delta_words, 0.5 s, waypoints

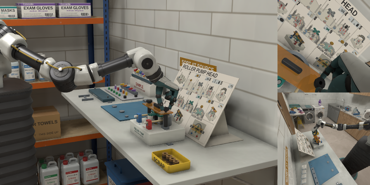R 110 405 1412, 0 100 0, 90 0 44, 10, tips 15 28 124, 16 63 125, 6 45 63, -10 43 56, -22 42 51. Base. Camera 554, 0 24 97, 100 0 0

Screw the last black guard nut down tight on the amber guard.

R left 2 near 2 cw 37 close 10t503518495i502483494m500500500r500499500l500500500 B500500500
